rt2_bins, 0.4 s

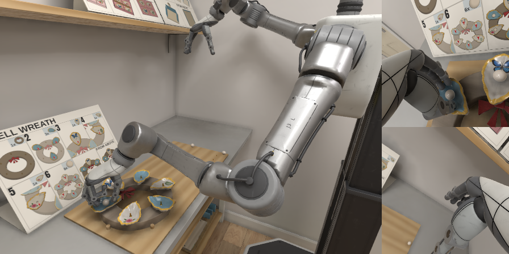R 562 16 1311, 0 0 -100, 100 0 0, 104, tips 9 -10 133, 25 112 135, 7 113 135, -11 113 131. L 592 543 884, 0 1 -100, -72 -70 -1, 30, tips 15 -28 134, 25 -74 135, 7 -74 135, -11 -45 67. Base. Camera 101 905 1336, 45 -82 -35, -87 -49 3

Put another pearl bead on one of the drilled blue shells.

0 128 128 128 128 128 128 0 128 128 128 128 128 128 128 128 128 128 128 128 128 128 131 128 128 128 181 128 126 128 127 129 128 128 129 128 128 128 129 128 128 128
